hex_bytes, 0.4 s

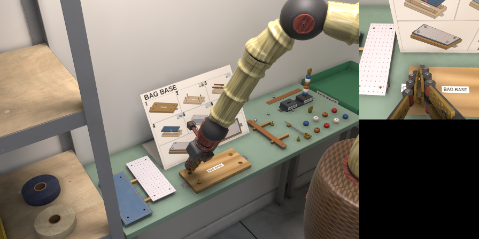R 2 916 1042, -28 87 40, 82 0 58, 2. Base. Camera 975, -2 57 82, 100 4 0

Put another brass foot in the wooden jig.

7C980D85F800800800FFF800800800
